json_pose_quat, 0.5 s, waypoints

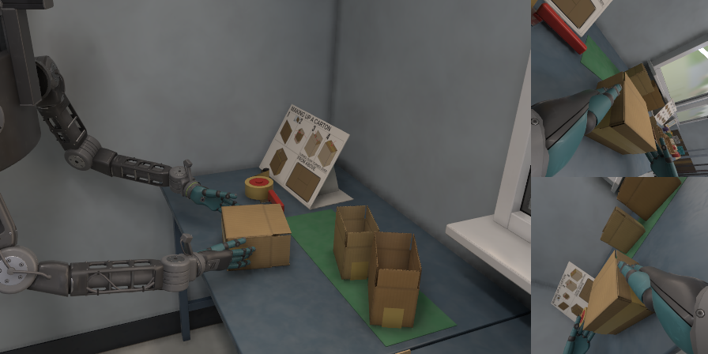R 583 -82 909, -1 100 -3, 94 0 -34, 24, tips 55 104 74, 27 143 96, 4 143 112, -17 145 97. L 568 101 905, 13 -99 -2, -93 -13 34, 26, tips 56 -104 74, 27 -144 97, 5 -147 109, -17 -143 100. Base. Camera 632 -1308 1652, 6 91 -41, 100 -6 1
{"right": {"position": [0.583, -0.082, 0.909], "rotation": [0.571, -0.584, -0.416, -0.399], "gripper": 0.024, "thumb": [0.055, 0.104, 0.074], "index": [0.027, 0.143, 0.096], "middle": [0.004, 0.143, 0.112], "ring": [-0.017, 0.145, 0.097]}, "left": {"position": [0.568, 0.101, 0.905], "rotation": [0.546, 0.610, -0.372, 0.438], "gripper": 0.026, "thumb": [0.056, -0.104, 0.074], "index": [0.027, -0.144, 0.097], "middle": [0.005, -0.147, 0.109], "ring": [-0.017, -0.143, 0.100]}, "base": [0.000, 0.000, 0.000]}

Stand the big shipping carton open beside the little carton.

{"right": {"position": [0.586, -0.108, 0.950], "rotation": [0.613, -0.657, -0.313, -0.308], "gripper": 0.029, "index": [0.027, 0.143, 0.097], "middle": [0.004, 0.153, 0.102], "ring": [-0.018, 0.144, 0.098]}, "left": {"position": [0.638, 0.103, 0.966], "rotation": [0.494, 0.687, -0.327, 0.420], "gripper": 0.029, "thumb": [0.055, -0.104, 0.075], "index": [0.027, -0.144, 0.096], "middle": [0.004, -0.153, 0.102], "ring": [-0.017, -0.147, 0.096]}}
